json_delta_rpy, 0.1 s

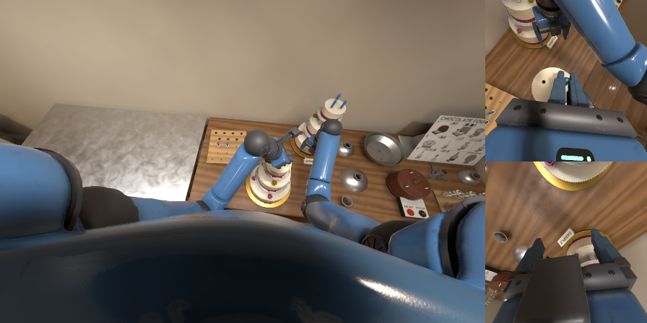R 515 -299 235, 0 0 -100, 65 76 0, 94. L 385 -139 419, 23 -59 -78, -93 -36 0, 11. Base. Camera 91 6 979, 42 5 -90, 11 -99 0

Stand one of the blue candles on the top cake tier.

{"left": {"position": {"x": 1.0, "y": -0.3, "z": -1.8}, "grip": 0.07}}
